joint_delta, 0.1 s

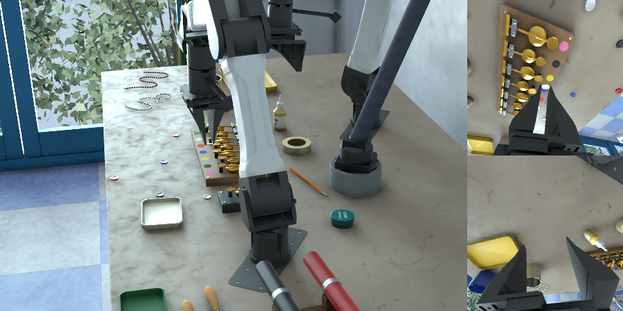R joints -8 -12 116 74 87 -42, 251 -348 115, 5 5 -100, -56 83 1, 75. L joints 49 28 82 66 90 0, 303 25 63, 4 -5 -100, 76 66 0, 14. Camera -344 1312 705, 38 -82 -43, -91 -41 -3

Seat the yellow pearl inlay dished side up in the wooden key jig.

L518507499510500510498
